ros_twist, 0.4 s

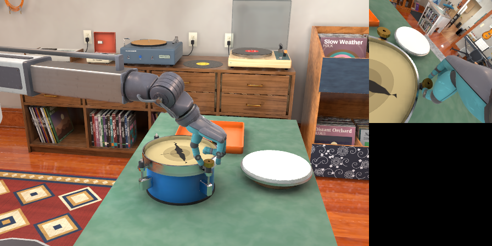R 746 -466 139, 0 0 -100, 99 -14 0, 13, tips 15 25 122, 15 70 123, 6 35 85, -8 31 77, -18 32 68. Base. Camera 443 -1351 592, 24 91 -35, 97 -25 0

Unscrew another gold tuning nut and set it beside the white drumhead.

twist: {linear: {x: -0.020, y: 0.021, z: 0.008}, angular: {x: 0.00, y: 0.00, z: 0.00}}
gripper: {position: 0.012}
thumb: {thumb_x: 0.000, thumb_y: 0.000, thumb_z: 0.000}
index: {index_x: 0.000, index_y: 0.000, index_z: 0.000}
middle: {middle_x: 0.000, middle_y: 0.001, middle_z: 0.002}
ring: {ring_x: 0.000, ring_y: 0.000, ring_z: 0.000}
little: {little_x: -0.001, little_y: 0.002, little_z: 0.005}
cmd_vel: {linear: {x: 0.000, y: 0.000}, angular: {z: 0.000}}
